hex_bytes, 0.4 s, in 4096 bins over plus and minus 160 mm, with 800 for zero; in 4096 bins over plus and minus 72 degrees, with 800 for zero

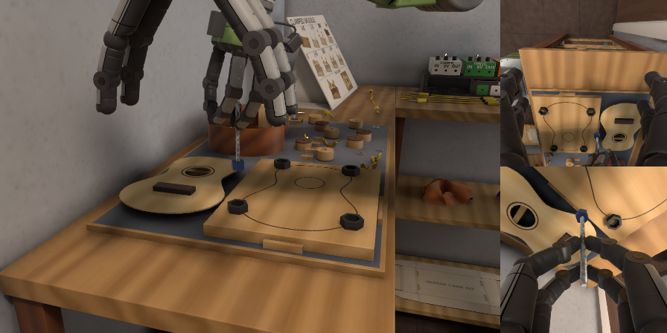R -33 147 605, -23 97 -12, 47 1 -88, 0, tips 18 -9 147, 18 8 147, -18 6 145, -18 -6 145. L -46 72 362, 0 100 0, -96 0 29, 126, tips 18 74 147, 18 -74 147, -18 -74 147, -18 74 147. Base. Camera 293, 0 34 94, 100 0 0

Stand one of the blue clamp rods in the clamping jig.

6E2A899287E0804790FFF800800800800800800800800800800800800804800802800800800000800800800800800800800800800800800800800800800
